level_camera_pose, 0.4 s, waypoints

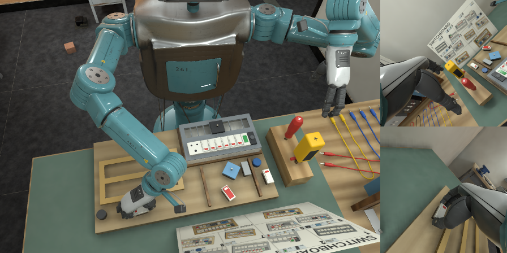R -143 799 198, 0 100 0, -95 0 -31, 43, tips 15 17 125, 21 75 125, 4 75 126. L 348 575 445, 0 100 0, -9 0 100, 96, tips 15 12 123, 21 -106 124, 4 -106 125. Camera 854, 0 86 52, 100 0 0
R464700299500600500405500469043t500500500i500500500m500500500 L587644361500600500491500600096t500500500i500500500m500500500

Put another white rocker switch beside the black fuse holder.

R465693300500600500405500469023t503540486i499473492m501486495 L587643361
